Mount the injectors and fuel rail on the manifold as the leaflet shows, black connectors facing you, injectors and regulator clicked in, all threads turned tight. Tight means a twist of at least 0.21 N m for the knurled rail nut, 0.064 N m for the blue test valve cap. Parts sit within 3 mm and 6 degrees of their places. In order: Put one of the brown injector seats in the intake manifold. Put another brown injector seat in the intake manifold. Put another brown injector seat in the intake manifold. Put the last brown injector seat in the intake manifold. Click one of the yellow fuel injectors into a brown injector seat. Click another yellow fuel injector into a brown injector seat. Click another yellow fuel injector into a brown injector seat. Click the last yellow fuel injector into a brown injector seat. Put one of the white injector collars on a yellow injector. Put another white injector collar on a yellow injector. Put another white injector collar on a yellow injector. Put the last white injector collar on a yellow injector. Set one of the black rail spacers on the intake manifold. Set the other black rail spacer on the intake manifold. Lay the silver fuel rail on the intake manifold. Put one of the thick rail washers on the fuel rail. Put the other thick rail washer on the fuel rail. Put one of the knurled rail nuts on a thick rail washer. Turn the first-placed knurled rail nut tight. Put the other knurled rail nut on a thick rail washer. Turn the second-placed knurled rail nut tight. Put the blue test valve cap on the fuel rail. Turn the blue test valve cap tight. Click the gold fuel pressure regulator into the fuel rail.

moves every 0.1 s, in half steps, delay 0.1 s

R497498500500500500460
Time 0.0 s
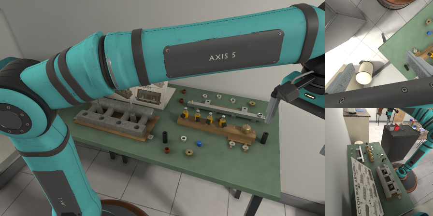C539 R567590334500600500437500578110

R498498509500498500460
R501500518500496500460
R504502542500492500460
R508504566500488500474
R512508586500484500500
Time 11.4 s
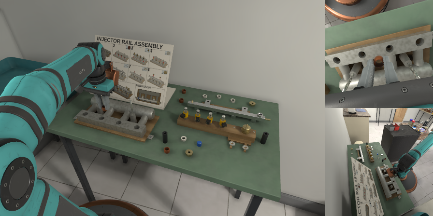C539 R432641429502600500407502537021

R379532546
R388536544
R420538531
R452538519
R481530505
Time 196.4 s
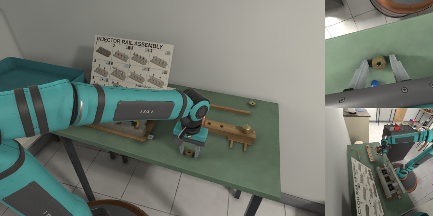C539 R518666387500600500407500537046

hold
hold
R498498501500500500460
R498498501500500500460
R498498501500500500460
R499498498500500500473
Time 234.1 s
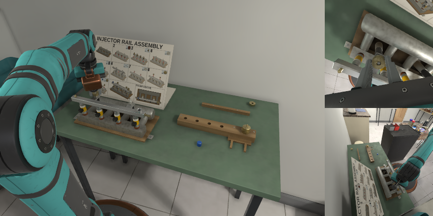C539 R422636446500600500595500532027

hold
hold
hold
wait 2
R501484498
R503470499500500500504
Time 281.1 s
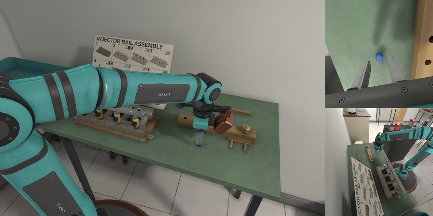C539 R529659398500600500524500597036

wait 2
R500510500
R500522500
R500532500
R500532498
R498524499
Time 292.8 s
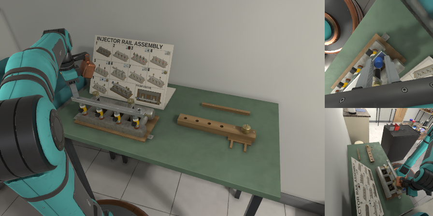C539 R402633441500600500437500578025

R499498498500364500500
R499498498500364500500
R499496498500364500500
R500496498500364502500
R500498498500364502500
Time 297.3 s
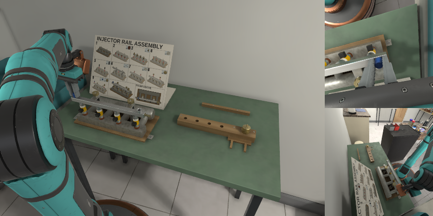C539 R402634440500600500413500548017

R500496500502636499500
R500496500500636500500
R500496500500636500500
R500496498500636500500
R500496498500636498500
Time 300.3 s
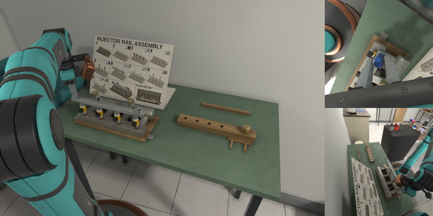C539 R402633441500600500454500589025

R499498497502364501500
R500498497501364501500
R501498497500364500500
R501498497500364500500
R500498498500364500500
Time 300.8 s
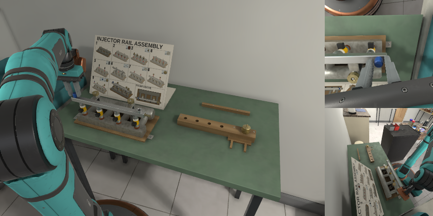C539 R402633440500600500400500506025

R500498498500364500500
R499498498500364500500
R499498497500364500500
R500498497499364502500
R500498497498364501500
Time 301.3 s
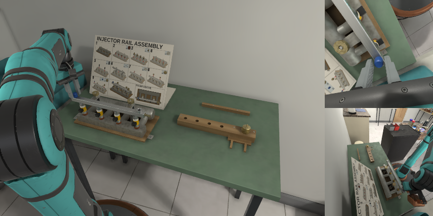C539 R402633440501600500445501417025

R499498498500364500500
R499498498500364500500
R500498498500364500500
R500496498500364500500
R499496497500364500500
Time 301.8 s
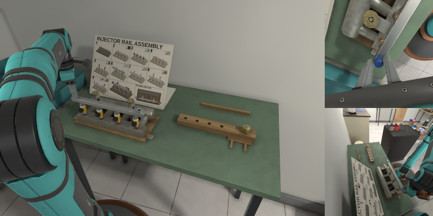C539 R402633440500600500544500410025

R499498497500364500500
R500498497500364500500
R501498497500372500500
R499498498500410500500
hold
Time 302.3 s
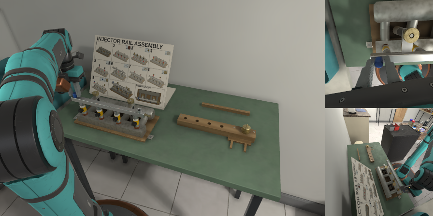C539 R402633440500600501599500490025

hold
R500498498500498500475
hold
hold
hold
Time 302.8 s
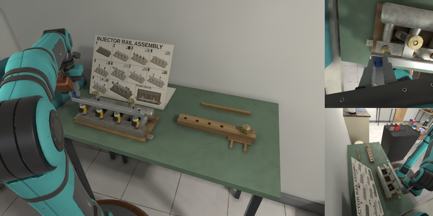C539 R402633440500600500600500501017

R500498498500508498500
R500498498500546498500
R500498498500590500500
R500498498500622500500
R499498496500634500500
R498496496500636500500
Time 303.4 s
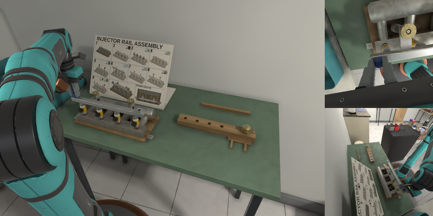C539 R402633440500600500591500459017

R498496497500636500500
R499496499500636500500
R499496497500636500500
R499496497500636500500
R498496498500636500500
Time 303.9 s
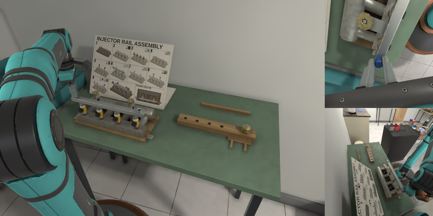C539 R402633440500600500511500401017

R498496498500636500500
R499496498500636500500
R499496498502636499500
R499496498502636499500
R498496499500636500500
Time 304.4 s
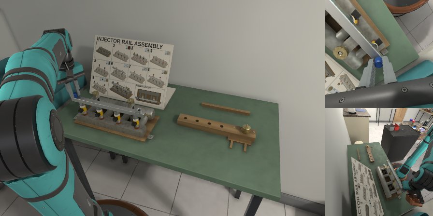C539 R402633440500600500420500440017

R498496499500636500500
R498496500500636498500
R500496498500636498500
R500496498502636498500
R499496498501636497500
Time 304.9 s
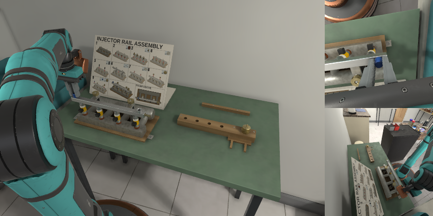C539 R402633440500600500408500539017

R499496498500636497500
R499496499500636500500
R501496498500636500500
R501496498500636500500
R500496498500636500500
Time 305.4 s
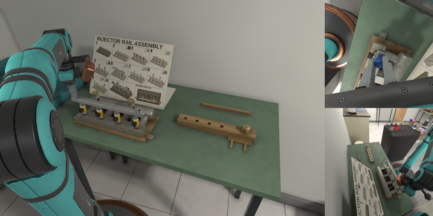C539 R402634440500600500487500599017

R500496498500638500500
R499496498500638500500
R499496498500628500500
R500496497500590500500
hold
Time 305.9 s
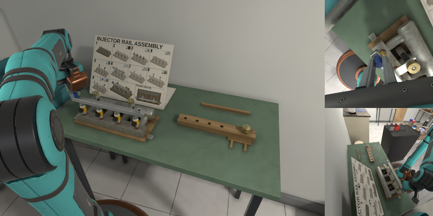C539 R402634440500600500579500562017

R499494497500514500500
hold
hold
R499496497500500500510
R499498497500492500508
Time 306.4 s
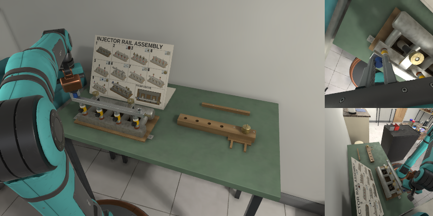C539 R402634440500600500589500545017

R499498497500454500500
R501500498500410500500
R501498498500378500500
R500498497500368500500
R499498498500366500500
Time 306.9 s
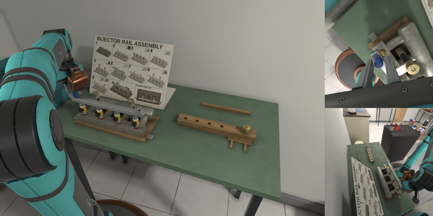C539 R402634440500600500562500578025

R498498496500366500500
R499498498500366500500
R500498496502364500500
R500498498502364500500
R499498497502364501500
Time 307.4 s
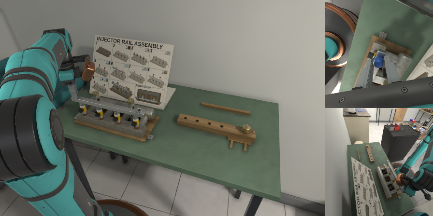C539 R402634440500600500465500594025

R499498497500366500500
R500498497500366500500
R501498497500366500500
R499498498500366500500
R500498498500366500500
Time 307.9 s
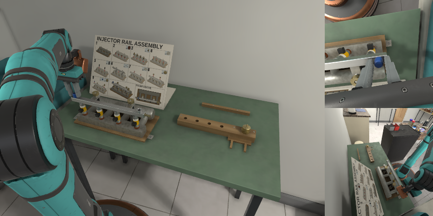C539 R402634440500600500402500518025

R500498498500366500500
R500496498500364502500
R499496497499364502500
R500498497500366500500
R500498497500366500500
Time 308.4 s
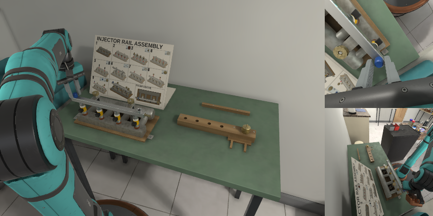C539 R402633440500600500434500425025

R499498498500366500500
R499498498500364500500
R500498498500366500500
R500498498500366500500
R501498498500366500500
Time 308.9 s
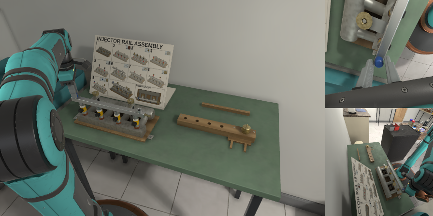C539 R402634440500600501530500405025

R499498497500364500500
R500498497498364499500
R499498498499372498500
R499498498500412500500
R500498498500456500500
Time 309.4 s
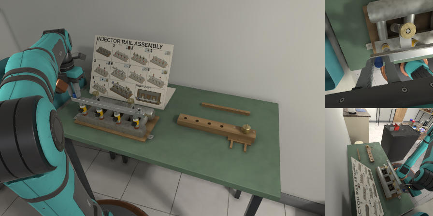C539 R402634440500600500597500476025

hold
R500498498500498500475
hold
hold
hold
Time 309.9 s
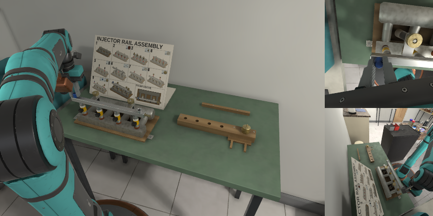C539 R402634440500600500600500496017

R500498496500508500500
R500498496500546500500
R500498496500590500500
R500498496500620500500
R499498496500632500500
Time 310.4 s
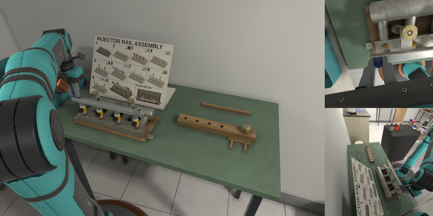C539 R402634440500600500593500463017

R498498496500634500500
R499498498500634500500
R498496499500634500500
R499496497502634501500
R499496498502634501500
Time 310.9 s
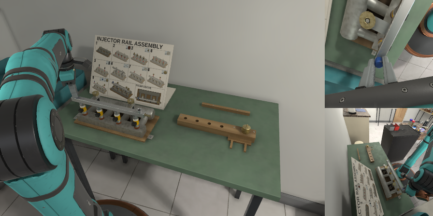C539 R402634440500600500517500402017

R498496498502634500500
R498496498500634500500
R499496498502634499500
R499496498502634499500
R499496499501634499500
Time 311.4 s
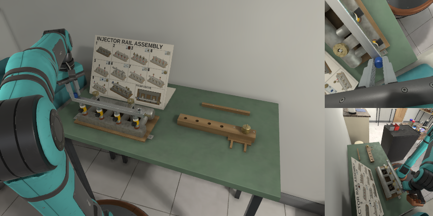C539 R402634440500600500425500434017

R498496499501634498500
R498496499501634498500
R498496500500634498500
R500496500502634500500
R500496498502634500500
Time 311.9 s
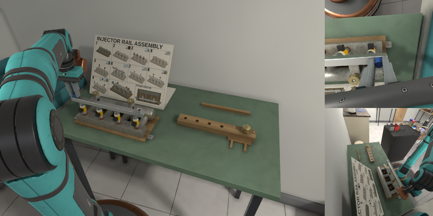C539 R402634440500600500405500530017

R499496498502634499500
R499496498499634498500
R499496499499634499500
R501496498500634500500
R501496498501636498500
